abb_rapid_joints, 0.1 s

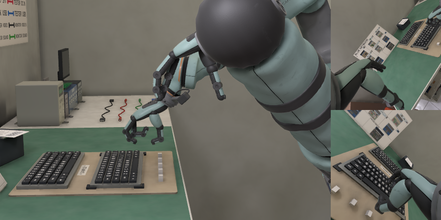R joints 142 90 -114 128 92 -66 85, 541 -225 891, 1 0 -100, 99 11 1, 20, tips 14 17 92, 14 63 92, 5 36 63. L joints 148 78 -65 132 151 -123 132, 383 129 1065, 0 0 -100, -100 0 0, 81, tips 13 10 103, 18 -89 104, 3 -90 105. Torso joints 89. Base. Camera 274 975 1183, 17 -97 -17, -98 -17 -1
T_ROB_R: MoveAbsJ [141.8,89.8,-113.8,127.9,92.1,-65.8,85.0], vmax, fine, tool0;
T_ROB_R: g_MoveTo 20.0;
T_ROB_R: Set_thumb [13.8,16.8,91.6];
T_ROB_R: Set_index [13.6,62.7,91.6];
T_ROB_R: Set_middle [4.7,36.1,62.5];
T_ROB_L: MoveAbsJ [147.9,77.5,-65.5,132.1,150.8,-122.7,131.8], vmax, fine, tool0;
T_ROB_L: g_MoveTo 80.6;
T_ROB_L: Set_thumb [12.8,10.4,103.3];
T_ROB_L: Set_index [17.8,-89.1,104.2];
T_ROB_L: Set_middle [3.4,-89.6,105.2];
Set_torso [88.8];
Set_base [0.0,0.0,0.0];

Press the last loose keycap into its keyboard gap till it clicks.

T_ROB_R: MoveAbsJ [148.6,94.0,-112.6,134.5,100.0,-76.6,92.9], vmax, fine, tool0;
T_ROB_R: g_MoveTo 40.6;
T_ROB_R: Set_thumb [12.8,1.2,100.8];
T_ROB_R: Set_index [12.6,80.8,103.0];
T_ROB_R: Set_middle [4.7,36.1,62.6];
T_ROB_L: MoveAbsJ [147.5,77.5,-65.5,132.0,150.5,-122.5,131.6], vmax, fine, tool0;
Set_base [0.1,0.0,0.0];
